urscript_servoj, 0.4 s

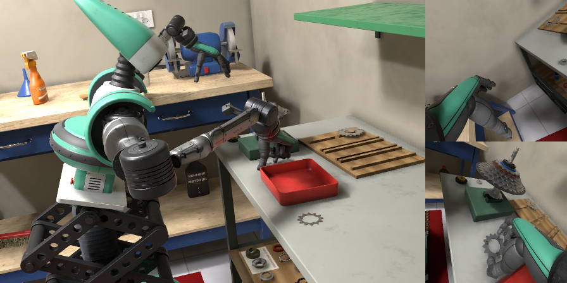R joints 107 90 -82 125 108 -59 -8, 467 -238 826, -12 14 -98, 73 68 0, 38, tips 15 12 115, 15 84 116, 6 45 64, -10 42 56, -22 42 51. L joints 82 83 -21 129 88 -97 42, 452 298 985, 0 -1 -100, -100 0 0, 96, tips 15 12 123, 21 -106 124, 4 -106 125, -13 -107 122, -28 -104 102. Torso joints 91. Base. Camera 108 -1364 1315, 18 93 -32, 97 -22 -12
servoj([1.8728, 1.5634, -1.4260, 2.1793, 1.8898, -1.0223, -0.1372]) # right
rq_move(154) # right
set_thumb([0.015, 0.012, 0.115]) # right
set_index([0.015, 0.084, 0.116]) # right
set_middle([0.006, 0.045, 0.064]) # right
set_ring([-0.010, 0.042, 0.056]) # right
set_little([-0.022, 0.042, 0.051]) # right
servoj([1.4371, 1.4411, -0.3608, 2.2552, 1.5309, -1.7006, 0.7377]) # left
rq_move(0) # left
set_thumb([0.015, 0.012, 0.123]) # left
set_index([0.021, -0.106, 0.124]) # left
set_middle([0.004, -0.106, 0.125]) # left
set_ring([-0.013, -0.107, 0.122]) # left
set_little([-0.028, -0.104, 0.102]) # left
set_torso([0.091])
set_base([0.000, 0.000, 0.0000])

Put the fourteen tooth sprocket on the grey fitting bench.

servoj([1.8902, 1.5623, -1.4014, 2.1783, 1.9077, -1.0546, -0.1244]) # right
rq_move(170) # right
set_thumb([0.015, 0.015, 0.108]) # right
set_index([0.016, 0.078, 0.108]) # right
set_middle([0.006, 0.044, 0.074]) # right
set_ring([-0.010, 0.040, 0.066]) # right
set_little([-0.021, 0.039, 0.060]) # right
servoj([1.4368, 1.4436, -0.3595, 2.2555, 1.5330, -1.6991, 0.7372]) # left
set_base([0.000, 0.000, 0.0002])
